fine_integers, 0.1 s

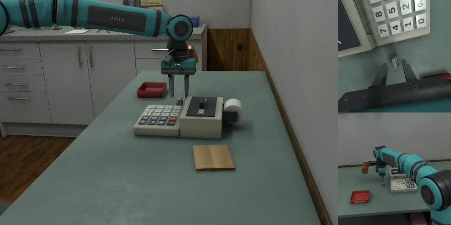R 775 285 53, 0 0 -100, -100 4 0, 38. Camera 902 -825 412, -14 92 -36, 99 13 -3
77485,28531,5264,-21793,22589,13,3799

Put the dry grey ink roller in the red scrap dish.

77515,28499,3701,-21897,22499,7,3799
